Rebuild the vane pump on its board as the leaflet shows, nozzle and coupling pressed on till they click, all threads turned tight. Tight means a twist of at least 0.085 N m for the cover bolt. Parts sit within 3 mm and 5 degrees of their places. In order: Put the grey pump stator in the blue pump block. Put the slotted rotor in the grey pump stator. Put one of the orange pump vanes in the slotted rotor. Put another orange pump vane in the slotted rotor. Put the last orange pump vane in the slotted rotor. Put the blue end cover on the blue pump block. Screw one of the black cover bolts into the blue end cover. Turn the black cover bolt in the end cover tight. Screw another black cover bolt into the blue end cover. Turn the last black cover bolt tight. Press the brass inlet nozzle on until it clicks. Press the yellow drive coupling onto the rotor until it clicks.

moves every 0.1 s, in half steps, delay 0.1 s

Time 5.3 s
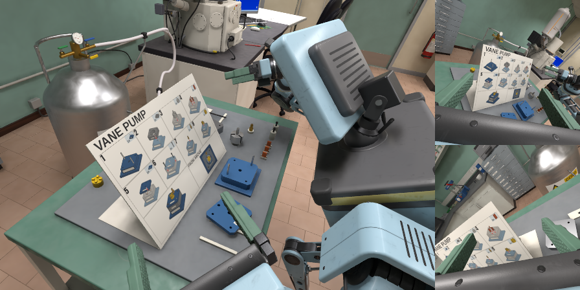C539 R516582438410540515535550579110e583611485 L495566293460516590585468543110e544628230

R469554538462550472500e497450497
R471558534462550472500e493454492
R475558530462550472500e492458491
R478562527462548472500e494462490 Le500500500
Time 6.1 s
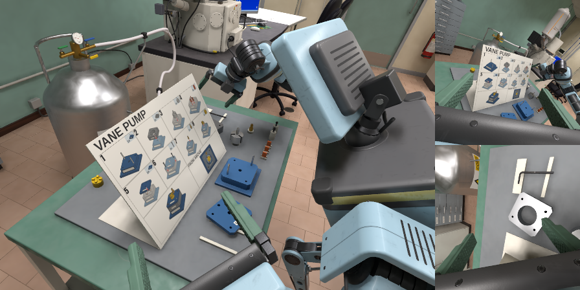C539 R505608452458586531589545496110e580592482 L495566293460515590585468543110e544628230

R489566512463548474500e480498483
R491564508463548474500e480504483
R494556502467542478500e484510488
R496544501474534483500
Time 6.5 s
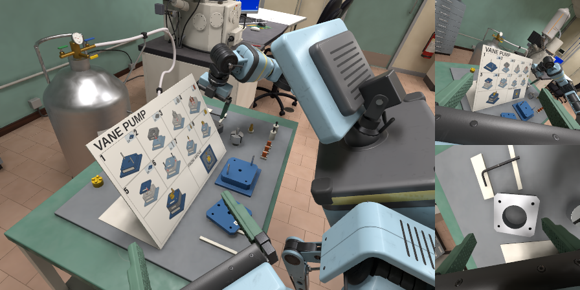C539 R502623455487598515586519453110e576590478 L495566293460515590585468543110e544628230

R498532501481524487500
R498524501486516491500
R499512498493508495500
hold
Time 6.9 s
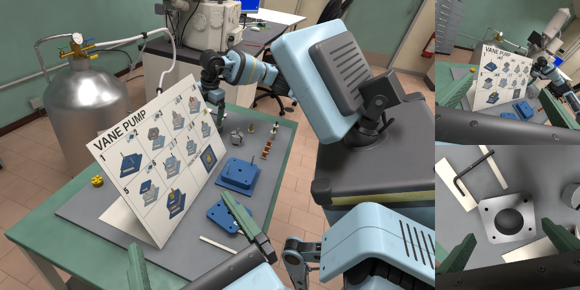C539 R502631455499600501575501434110e574594476 L495566293460516590585468543110e544628229

R500500500500500500500
hold
R501504502
R505522503
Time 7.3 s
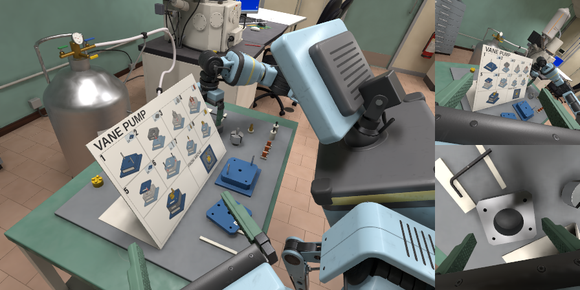C539 R502631455500600500575500434110e573594476 L495566293460516590585468543110e544628229

R510544505500502500500
R508552503
R504548502
R500534500
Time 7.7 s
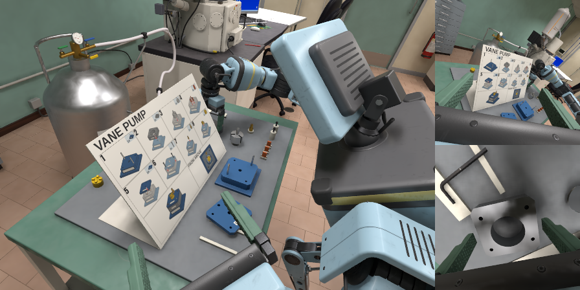C539 R503639456500600500574500433110e575598479 L495566293460516590585468543110e544628229

R500518500
R500506500
R500502500500500500460
R500500500500500500460
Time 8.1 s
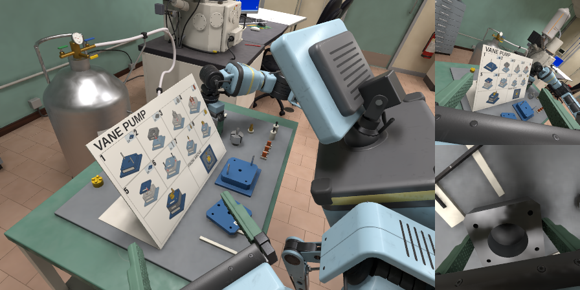C539 R503644456500600500574500433110e576601479 L495566293460515590585468543110e544628229

R500500500500500500460
R500500500500500500460
R500498500500500500490
R500492500500500500490
R503478500500498500490
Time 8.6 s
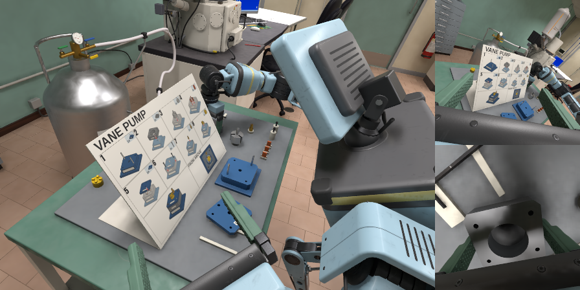C539 R503644456500600500574500433100e576601479 L495566293460516590585468543110e544628229

R516450497500480500500
R530422489500458500500
R554404479501444502500e530450516 Le500500500
R570410470501438502500e541436520
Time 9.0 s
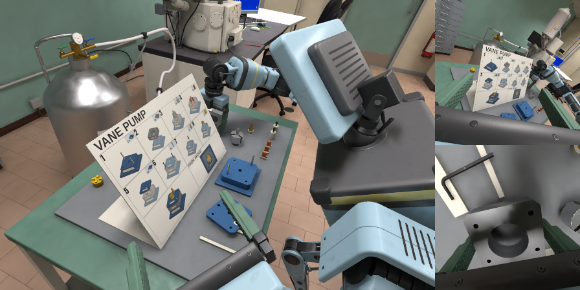C539 R508634455500600500587500450100e577597480 L495566293460516590585468543110e544628230

R577424464500438500500e548442522
R579438454500438500500e541456517
R575444442500436500500e529466509
R570450431500436500500e520458498
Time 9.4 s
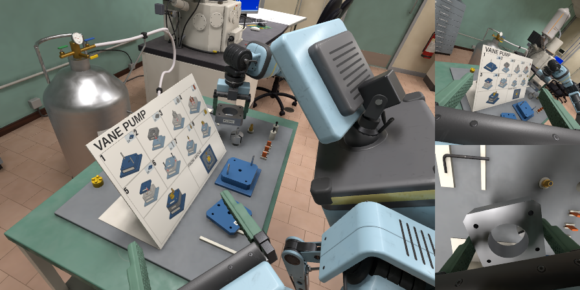C539 R524620446500600500600500496100e587586485 L495566293460516590585468543110e544628229

R562458419500436500500e509460492
R551466410500436500500e488468481
R535478400500436500500e466482471
R520488395500436500500e449486457
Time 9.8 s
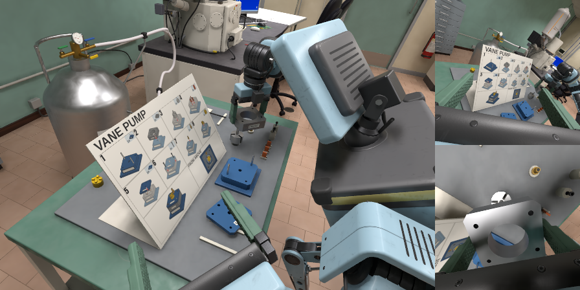C539 R537614428500600500590500544100e588579483 L495566293460516590585468543110e544628229

R503500394500438500500e437494446
R490508397500438500500e433498439
R480514411499444498500e437504438
R475516426499452498500e448506444
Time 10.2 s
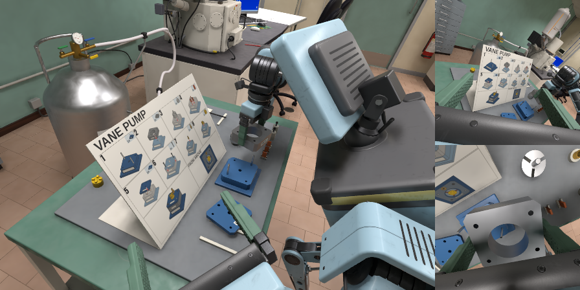C539 R536616406500600500559500581100e575578472 L495566293460516590585468543110e544628229

R479514449500466500500e463512461
R484508469500478503500e480506477
R492500485498490501500e493502492
Re499500498
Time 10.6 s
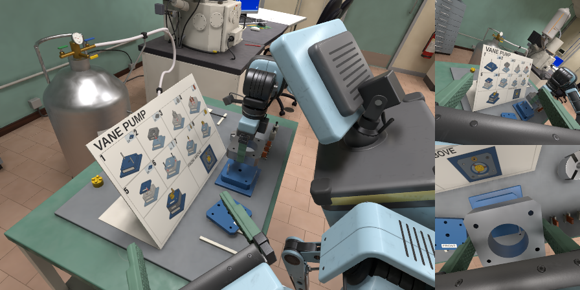C539 R532620396500600500538500592100e566581463 L495567293460516590585468543110e544628229

R500492500500500500500
hold
R499492498
R495498488500502500500
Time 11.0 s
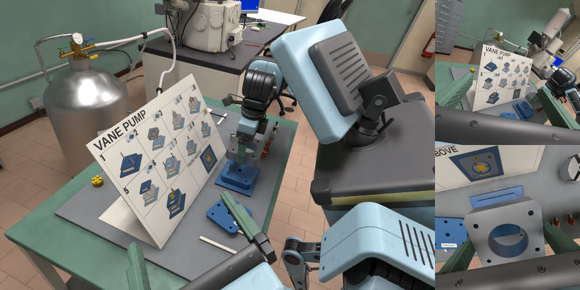C539 R532621396500600500538500593100e566581463 L495566293460516590585468543110e544628229

R490504480499502498500
R491506481
R495504488
R497502497500502500500
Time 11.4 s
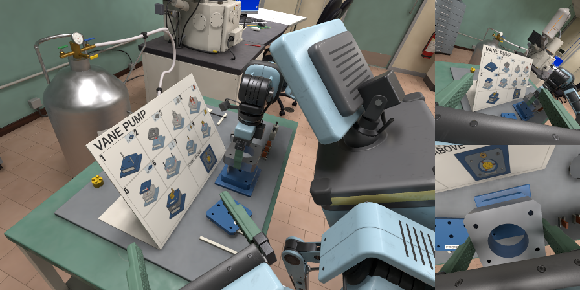C539 R530623392501600499539500592100e564582460 L495567293460516590585468543110e544628229

R500500500
R503500500
R501502502
R498506501
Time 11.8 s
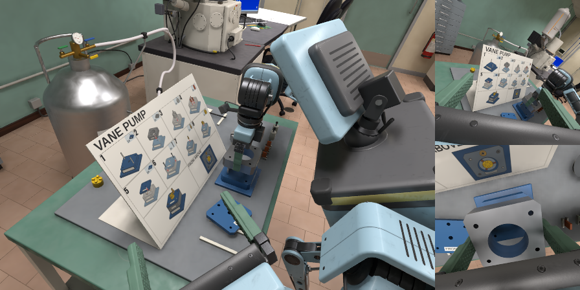C539 R530625392501600499539500592100e563584460 L495566293460516590585468543110e544628229

R500506500
R501508502
R501508502
R498508501
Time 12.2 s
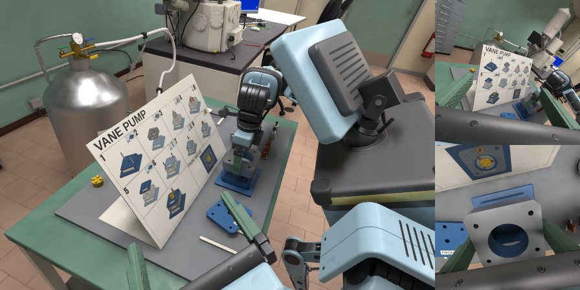C539 R530629392501600499539500592100e563585460 L495566293460516590585468543110e544628229

R498508501
R498508501
R498508501
R498508501
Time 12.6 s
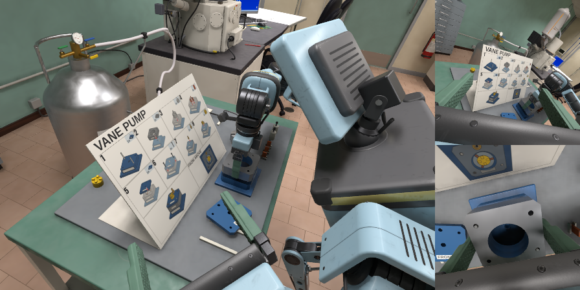C539 R530632392501600499539500592100e562587461 L495566293460516590585468543110e544628229

R500508503
R500506503
R498502501
R498498501
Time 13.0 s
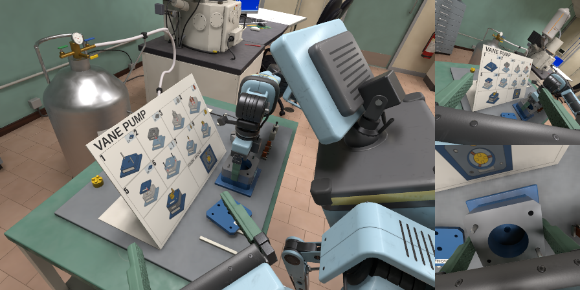C539 R530635392501600499539500592100e562589461 L495566293460516590585468543110e544628229

hold
hold
R500492500500500500500
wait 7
R500500500500500500510
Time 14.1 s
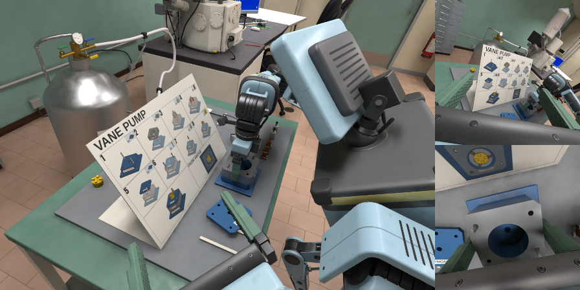C539 R530635392501600500539500592100e562589461 L495566293460516590585468543110e544628229

R500500500500500500508
hold
hold
R502494499
R501460502
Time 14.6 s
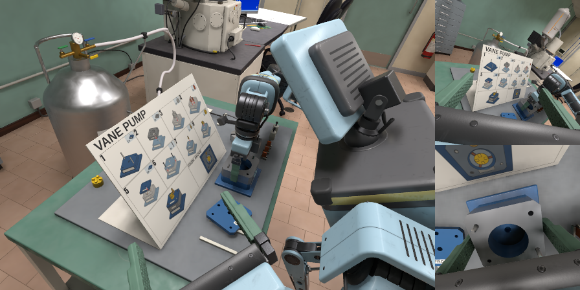C539 R530635392501600500539500592108e562589461 L495566293460516590585468543110e544628230

R501432510500498503500
R502442541502492511500
R502468572506484522460
R504484592507480526460
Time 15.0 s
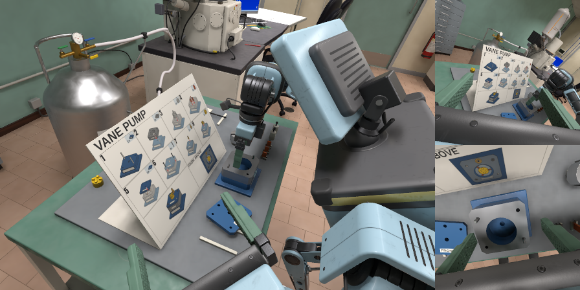C539 R530624398495600501535501594108e565584463 L495566293460515590585468543110e544628229

R505490600507478529460
R503494601507476529460
R503498601507478529460e591522577
R504502595505480527469e595528568
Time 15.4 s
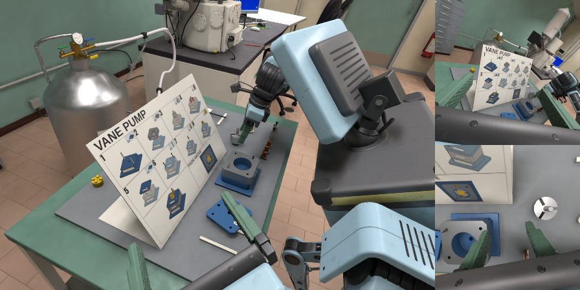C539 R531622420473596503518502598052e581586481 L495566293460515590585468543110e544628230

R505504584506480524500e589532555
R503508564506486519500e573526540
R502508541503492513500
R500506518502496506500
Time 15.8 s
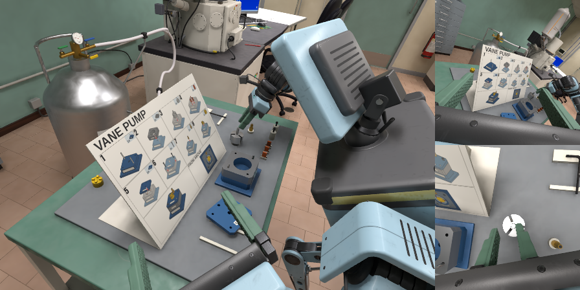C539 R532623436457590502506500600028e600592493 L495566293460516590585468543110e544628230

R500502506501498502500
hold
hold
R490514501500502500500
R480528502500504500500
